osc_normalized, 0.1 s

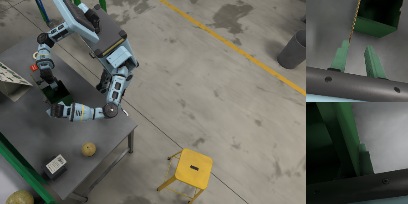R 460 -74 77, 0 -1 -100, 0 -100 1, 9. L 536 208 278, 0 -58 -82, -100 -5 3, 30. Base. Camera 527 1043 1647, -35 -31 -88, -78 62 9

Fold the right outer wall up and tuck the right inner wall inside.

[0.000, 0.000, 0.000, 0.000, 0.000, 0.000, 0.34, 0.000, 0.000, 0.000, 0.000, 0.000, 0.000, 0.45, 0.000, 0.000, 0.000]
